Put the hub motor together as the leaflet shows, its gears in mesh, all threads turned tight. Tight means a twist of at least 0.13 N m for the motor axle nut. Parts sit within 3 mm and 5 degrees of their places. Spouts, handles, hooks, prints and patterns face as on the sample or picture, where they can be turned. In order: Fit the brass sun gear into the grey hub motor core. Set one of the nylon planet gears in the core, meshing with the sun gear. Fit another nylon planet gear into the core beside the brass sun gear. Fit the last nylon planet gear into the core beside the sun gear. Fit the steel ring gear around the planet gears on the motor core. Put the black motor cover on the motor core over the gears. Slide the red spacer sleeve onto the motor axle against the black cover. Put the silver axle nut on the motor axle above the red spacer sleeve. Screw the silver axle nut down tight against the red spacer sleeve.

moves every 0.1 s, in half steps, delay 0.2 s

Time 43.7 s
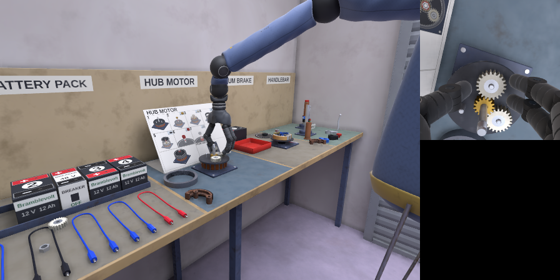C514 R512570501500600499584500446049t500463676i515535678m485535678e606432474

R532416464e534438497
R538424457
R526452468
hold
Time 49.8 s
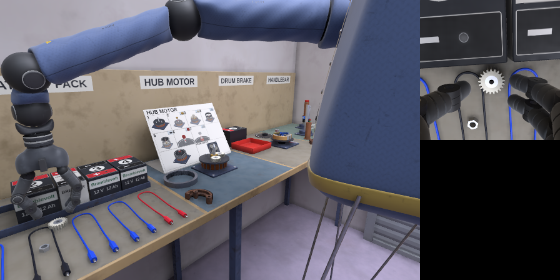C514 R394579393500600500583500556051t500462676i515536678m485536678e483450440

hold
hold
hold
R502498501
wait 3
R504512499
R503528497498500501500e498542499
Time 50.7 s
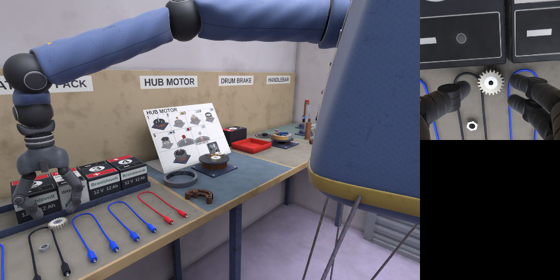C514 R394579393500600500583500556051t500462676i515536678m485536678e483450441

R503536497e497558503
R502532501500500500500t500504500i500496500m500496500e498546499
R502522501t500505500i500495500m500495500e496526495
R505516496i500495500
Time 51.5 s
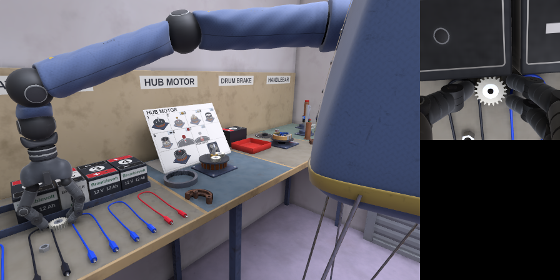C514 R394587393500600500583500556042t500467676i515530678m485533677e483459441

Rt500505499i500495499m500496500
Rt500509497i500492497m500492499
Rt500512496i500489497m500490499
hold
hold
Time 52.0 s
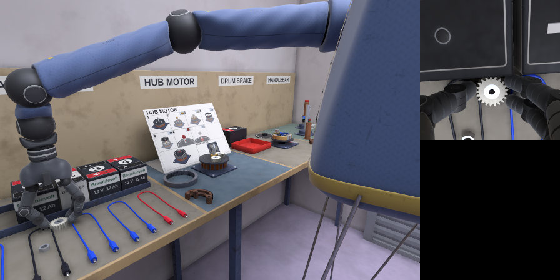C514 R394587393501600500583499556037t500471676i515528678m485533677e483459440

R501482498
R506460500
R526436512t500508498i500492498m500493499
R549422526t500506499i500493499m500495499
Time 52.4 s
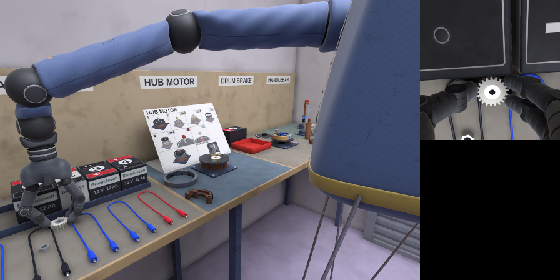C514 R394586393501600500582499557035t500472676i515528678m485532678e483458441

R570428543t500507498i500493498
R581442553t500509497i500492498m500493498
R577456554t500511496
R565468549499502496500i500491497m500492498
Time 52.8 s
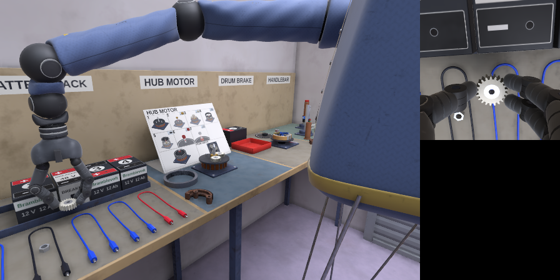C514 R403573398499600500583501556036t500471676i515527678m485531678e487447456

R555478543499508498500t500511497
R548482539499518498500
R545484535499528498500t500509498i500492498m500494499
R543486536499534498500t500507498i500494498m500495499
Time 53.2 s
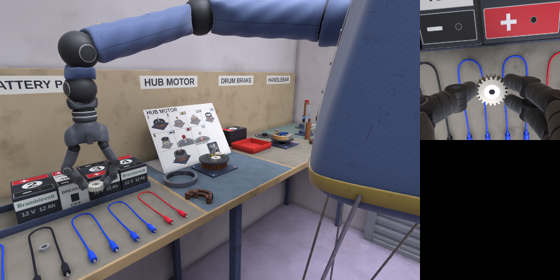C514 R417565408499600500584501554035t500472676i515527678m485531678e495440474

R543488538499536498500e527492545
R542488538499536498500t500509497i500493498m500494498e525470532
R540486539501536498500t500510497i500491498m500493498e528472536
R540488541499538498500t500511497e531490544
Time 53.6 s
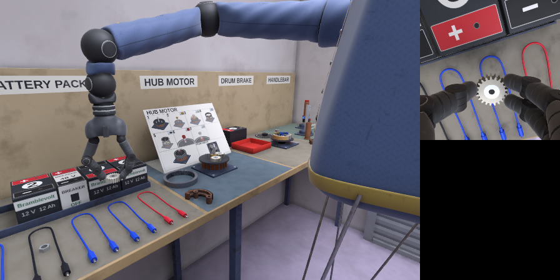C514 R427563417499600499594501533036t500472676i515527678m485531678e502439486

R540490541500538500500e532506549
R538490541500536500500e532510547
R538490541499536498500
R538492541499538498500
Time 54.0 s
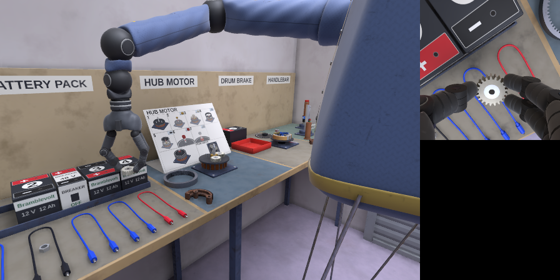C514 R436561426499600500600501505035t500472676i515527678m485531678e509435495

R538492541502538499500e534476534
R536492542502536499500e532466526
R536490542499536498500e537484536
R537492544499536498500
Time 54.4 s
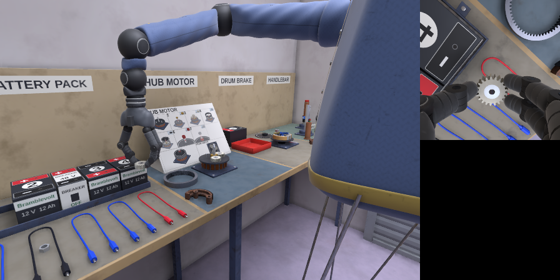C514 R444559435499600500597501477035t500472676i515527678m485531678e517434504

R537492546500536500500
R535494544500538500500
R535494544499538498500
R534492542499536498500
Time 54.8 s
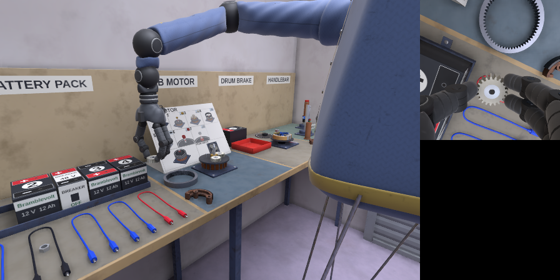C514 R452558445499600500588501452035t500472676i515527678m485531678e526432513

R535492544502536499500e543502538
R535494544502538499500e543504536
R535494544500538500500e544494532
R535496544499536498500e542474524
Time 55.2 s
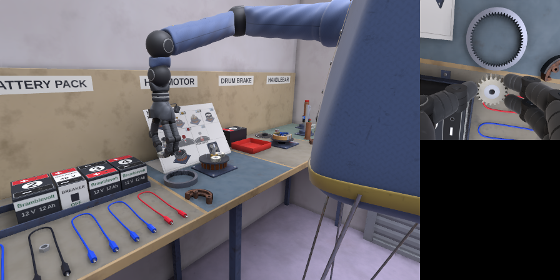C514 R459557455499600500571500429035t500472676i515527678m485531678e535433522

R535494544499536498500e541476522
R537496544502538499500e545494529
R537498544502536499500e549508534
R535496544500536500500e548510532
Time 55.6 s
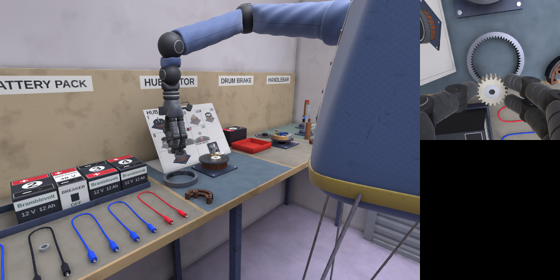C514 R467556465500600500548500412035t500472676i515527678m485531678e545429528

R535498544500538500500t500509497i500492498m500494499e550512532
R536498542500536500500t500508497i500493498m500495499e550512530
R536500542499536498500t500509497i500492498m500494499e549510528
R536500542499536498500t500508498i500493498m500495499e549512528
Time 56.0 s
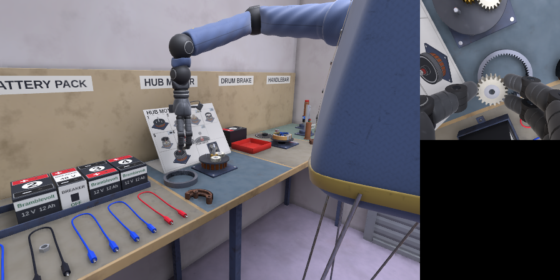C514 R475556475499600500522500402035t500472676i515527678m485531678e556430534

R537502544502538499500t500507498i500494498
R538502541502538499500t500508498i500493498m500494499
R540506539500536500500t500510497i500492498
R540510539500536500500t500509497i500493498
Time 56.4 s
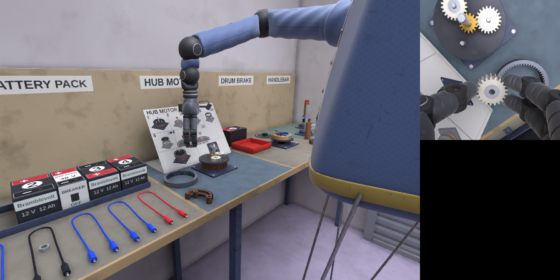C514 R483557485500600500494500400035t500472676i515527678m485531678e567432540

R539514537502536499500t500507498i500494498m500495499e547518520
R536520534502536499500t500508498i500493498e542518518
R530526525500530500500t500507498e535524515
R523532515500522500500t500509497m500494499e524524512
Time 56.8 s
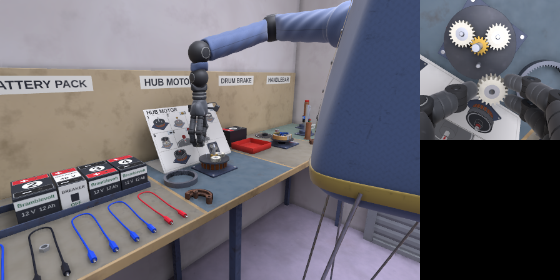C514 R492560494500600500467500406035t500472676i515528678m485532678e578436545

R514528505500512500500t500507498m500495499e510526508
R508522498e503518503
R503514495e501512502
R501508496
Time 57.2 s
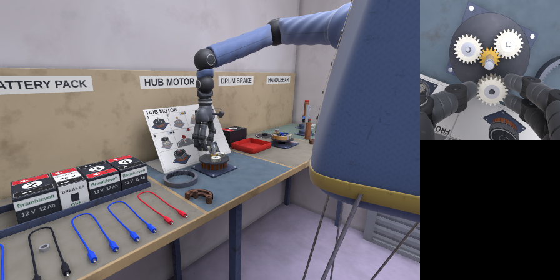C514 R497566498500600500451500413035t500472676i515528678m485532678e583440547

hold
hold
hold
hold
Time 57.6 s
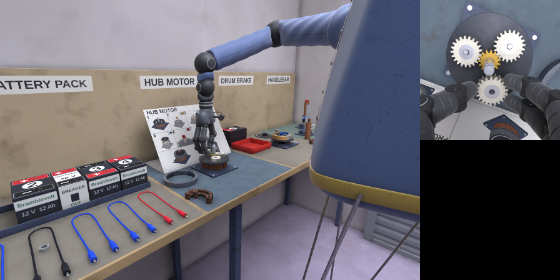C514 R497569498500600500451500413036t500472676i515528678m485532678e583442548

hold
R499498496
R498498494
hold
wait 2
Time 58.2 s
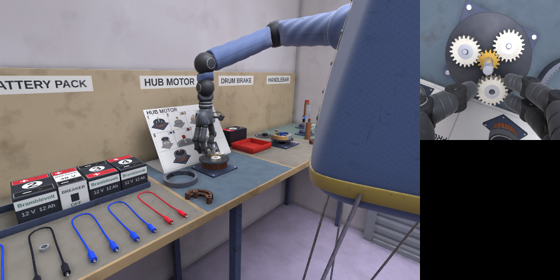C514 R497569498500600500451500413036t500472676i515528678m485532678e582442548

R503496497501502504500
R505496496502502506500
R507496496502502508500
R507498496502502508500
hold
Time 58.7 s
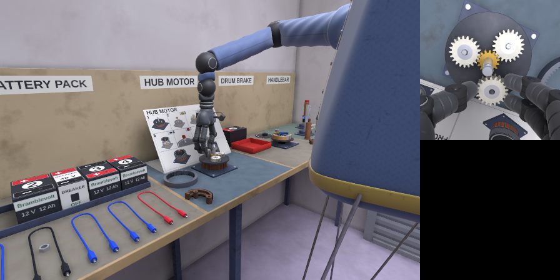C514 R497569497498600501451499413036t500472676i515528678m485532678e584442548

R501500498
R499504496
R499506496
R501502498
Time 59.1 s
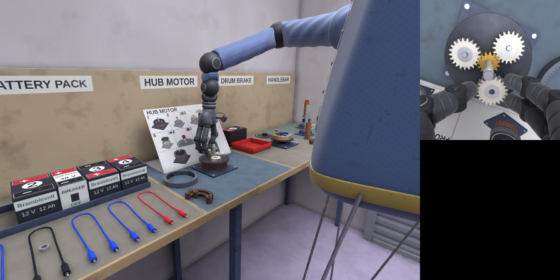C514 R498569497494600501450498414036t500472676i515528678m485532678e587443549

R501498498
hold
hold
R501508498
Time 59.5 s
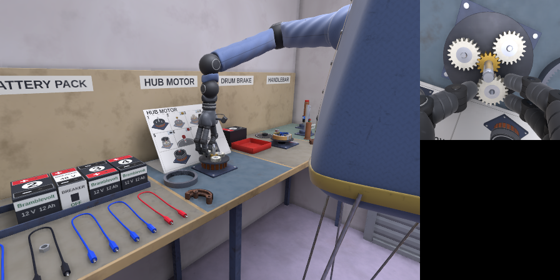C514 R498571497494600501450498414036t500472676i515528678m485532678e586444549

R501518498
R499516498
R499508498t500506498i500495499m500496499
Rt500502500i500498500m500499500
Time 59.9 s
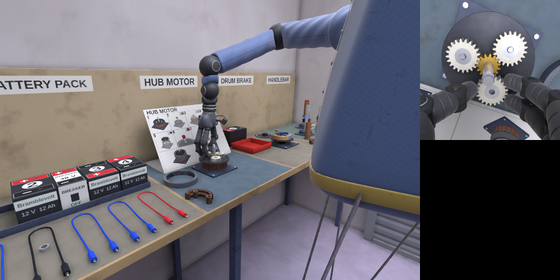C514 R498573497494600501450498414036t500472676i515528678m485532678e586445549

Rt500499500i500501500m500501500
R501496498t500498500i500502500m500502500
R501494498t500497500i500503500m500504500
R499492498t500496500i500504500m500504500
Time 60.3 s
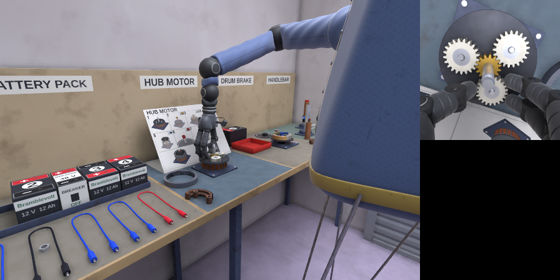C514 R498574497494600501450498414038t500470677i515529678m485533678e586446549

R499486498t500495500i500505500
R499470496t500488500i500512500m500510500
R495456489t500481500i500519500m500518500e499476496
R478452466t500475500i500525500m500525500e472470487
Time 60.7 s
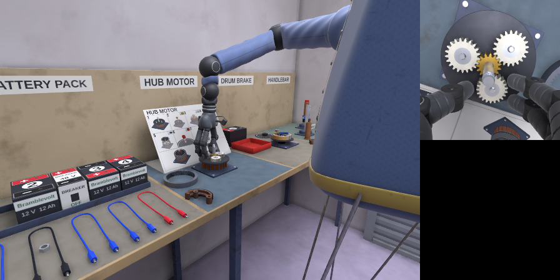C514 R498572497494600501450498414047t500466676i515533678m485537678e586445549

R459460443502498499500t500473500i500527500m500528500e440478479
R445478426501492498500t500479500i500521500m500519500e417488471
R439496419501482496500i500512499m500509499e406498466
R439510419501474496500i500505499e405502462
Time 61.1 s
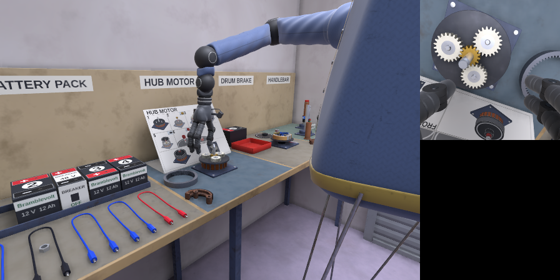C514 R492564489494600502451499413103t500437677i515561679m485564679e580440546

R441516419499468496500t500499500e405508457
R445528422499464496500e412518458
R448538429499464496500e416526457
R465546454499472496500e440532469
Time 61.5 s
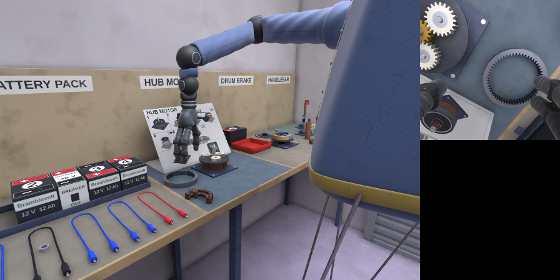C514 R478567473498600501470500405117t500430677i515569678m485569678e558439537

R482546474499478498500e467534484
R495536489e486528495
R499520498e498514501
R502508499e503508503
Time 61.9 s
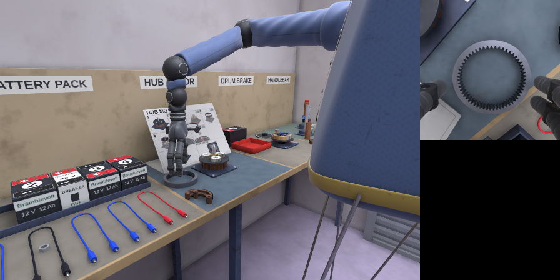C514 R472577464501600500489500401117t500430677i515569678m485569678e543444530

hold
hold
hold
hold
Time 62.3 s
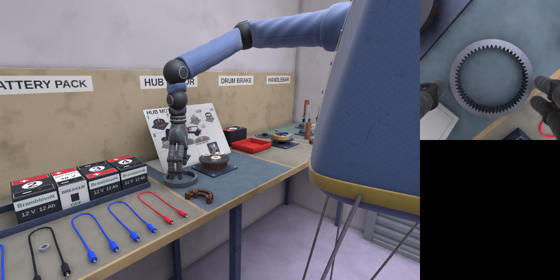C514 R472579464500600500489500401117t500430677i515569678m485569678e543446530

hold
R501498498
hold
R501498498
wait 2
Rt500498500i500501500m500502500
Rt500493501i500507501m500507501
Rt500486501i500511501m500511501
Rt500482500i500512501m500512501
Rt500489500i500514500m500514500
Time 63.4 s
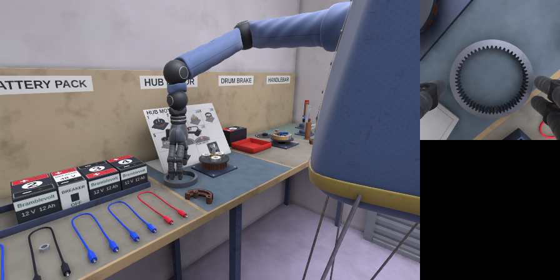C514 R472579464500600500489500401121t500427677i515571678m485571678e543446530

Rt500494500i500511499m500511499
Rt500496499
Rt500497499
hold
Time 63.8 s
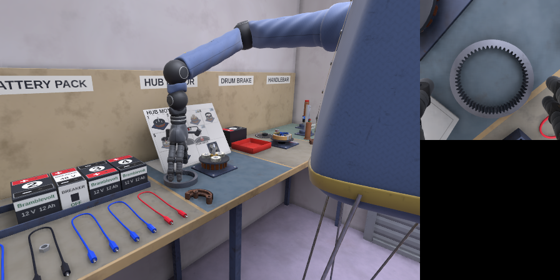C514 R472579464500600500489500401152t500411678i515588679m485588678e543446530

R501502496t500505500i500495500m500495500
R500512494t500505500
R498526494t500505500i500495500m500495500
R499538496t500501500i500499500m500499500
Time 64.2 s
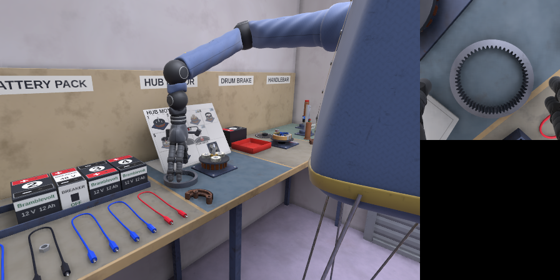C514 R472579464500600500489500401152t500409677i515589678m485589678e543446530

R499536498500498500500t500509503i500493502m500493502
R501524498t500503500i500496500m500495500
Rt500503499
Rt500500498i500498499m500498499
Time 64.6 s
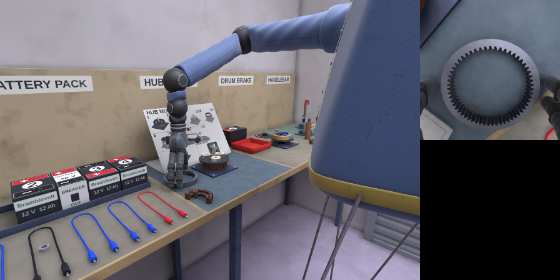C514 R472587464500600500490500401147t500415677i515584679m485584678e541452529

Rt500501499i500497499m500497499
R499498498t500503500i500496500m500496500
Rt500504500i500496500m500496500
Rt500504500i500496500m500495500
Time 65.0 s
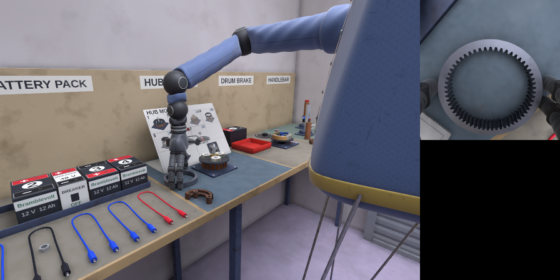C514 R472588464500600500490500400135t500420677i515577678m485577678e541453529

Rt500503500i500501500m500501500
Rt500507501i500494501m500494501
Rt500519503i500485502m500485502
Rt500530503i500475503m500474503
hold
Rt500531502i500474502m500474502
Ri500475502
R501488498t500531501
R501470498
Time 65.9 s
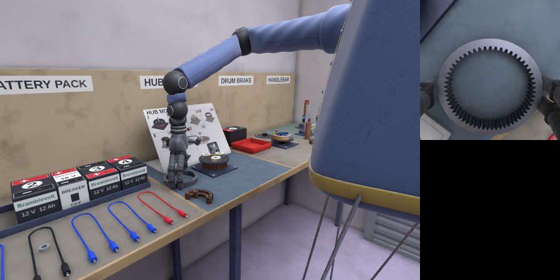C514 R472588464500600500490500400128t500424677i515574679m485574678e541453529

R504444501e511464503
R510416508500502500500
R523402516
R537400529500504500500
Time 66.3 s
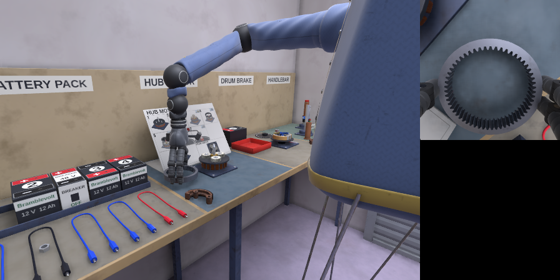C514 R472580464500600500490500401128t500424677i515574679m485574678e542449530

R549410543e573448532
R560426554499504498500e584454535
R566440561e591464535
R571452564501504498500e598480540
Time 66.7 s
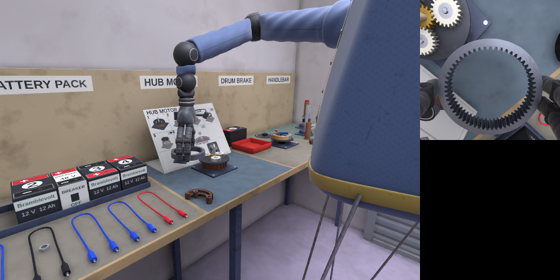C514 R481561472499600500488500401128t500424677i515574679m485574678e555436535

R574468565502504499500e599492537
R576488566500504500500e603504536
R566514559499504498500e585518531
R546544541e549532520
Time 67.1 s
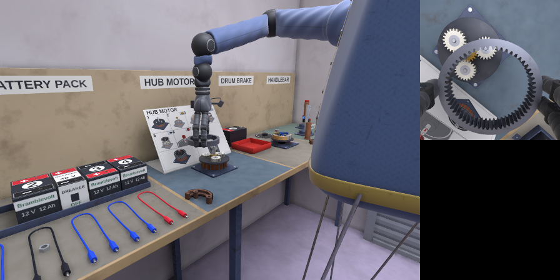C514 R497554486499600500485500401128t500424677i515574679m485574678e576431543

R524558520502504499500e520538513
R510550506e502534506
R504532499e499526504
R501520498e499520502
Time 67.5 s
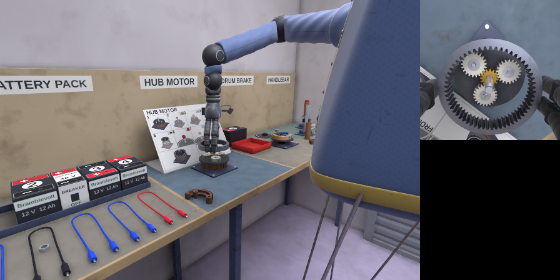C514 R505564494500600500482500402128t500424677i515574679m485574678e588436548

R501510498500500500500e501512502
R501506498e501512502
R499502498e500506500
hold
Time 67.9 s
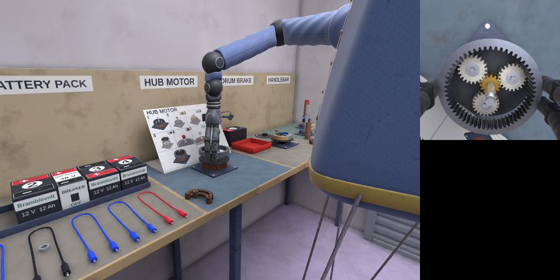C514 R506569494500600500482500402128t500424677i515574679m485574678e587440549

hold
hold
hold
R503494495
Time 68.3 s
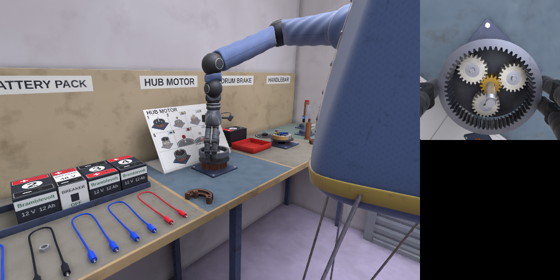C514 R505570494500600500482500402128t500424677i515574679m485574678e587441548

R503494495500502500500
R501496498
R499500498
R499502498
R501502496
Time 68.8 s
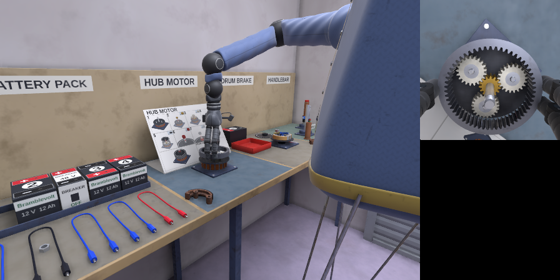C514 R506570494500600500481500402128t500424677i515574679m485574678e587441549

R501500496
hold
hold
hold
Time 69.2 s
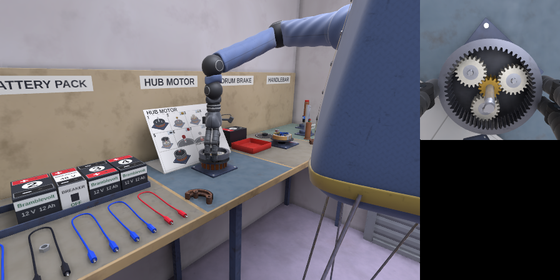C514 R506572494500600500481500402128t500424677i515574679m485574678e586442549

hold
R499500498
R499506498
R501506498
R501506498t500523502i500482502m500481502
Rt500508501i500494501m500494501
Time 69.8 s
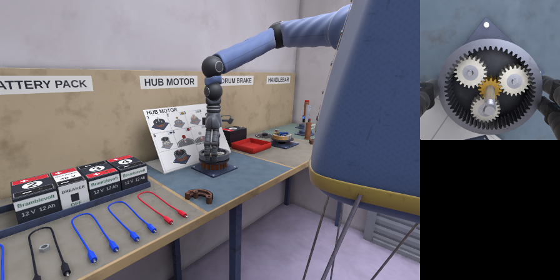C514 R506573494500600500481500402128t500424677i515574679m485574678e586443549

R501496496t500499500i500501500m500501500
Rt500498500i500502500m500502500
R501494498t500497500i500503500m500503500
R501490498t500497500i500504500m500504500
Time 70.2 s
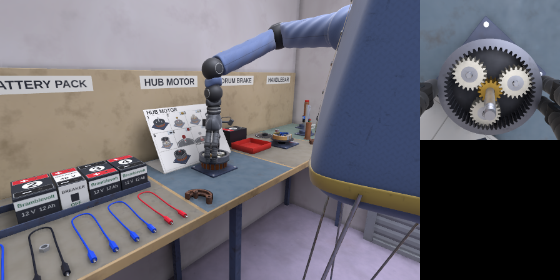C514 R506575494500600500481500402130t500422677i515575678m485574678e586444549

R501484498t500503500i500497500m500496500
R501468498t500503500i500489500m500489500
R507450504t500502500e521472501
R530442527t500505501i500499501m500498501e556466508
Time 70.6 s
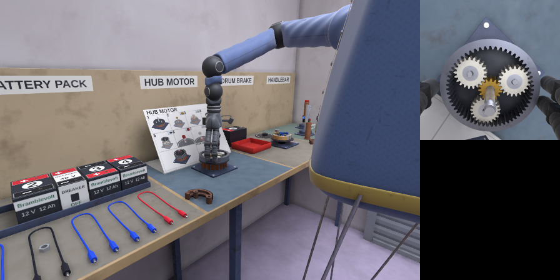C514 R506573494500600500481500402133t500421677i515576678m485576678e586443549

R553446550t500509501i500500501m500499501
R568458566t500502500i500497500m500497500
R572470576t500507499i500491499m500491499
R572480582t500510499i500491499m500491499e617506512
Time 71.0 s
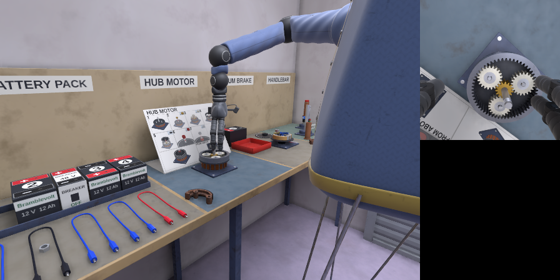C514 R514561502500600500481500402120t500428677i515571679m485570679e598437550

R568486583i500490499m500489499e605506505
R567488585t500508500i500489500m500488500e602512501
R565490586t500506500i500488500m500488500e599518498
R563492588t500506500i500488499m500487496e594518495
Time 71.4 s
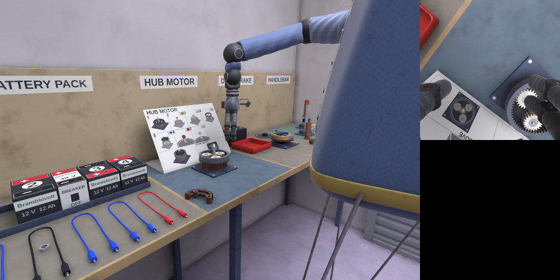C514 R529558520500600499481499402100t500437677i515559678m485558678e623438552

R560494591t500508500i500488494m500488491
R558494592t500508500i500488488m500487485
R558496592t500509500i500487484m500488486
R555496595t500512492i500490487m500496492e561518489
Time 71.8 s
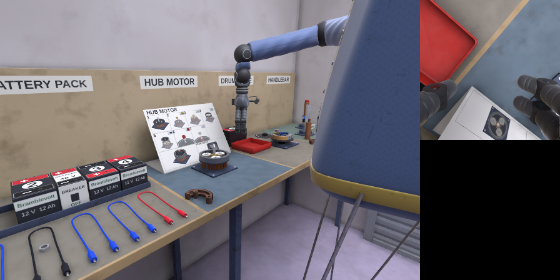C514 R543557539500600499481499402076t500444677i515544675m485542672e643441551

R553498595t500512488i500497493m500497496e553516490
R551498594t500512484i500498498e541512491
R551498596t500512491i500497499
R549498596t500512500i500491497m500492497
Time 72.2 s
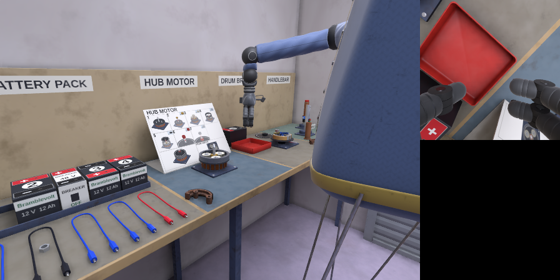C514 R555557560500600499481499402052t500459668i515533660m485533661e657446549

R549500596t500498502i500499500m500499500
R547502597t500497497i500502501e514506496
R547502597t500497494e506502498
R545502598t500503497i500498499m500497499e500500500
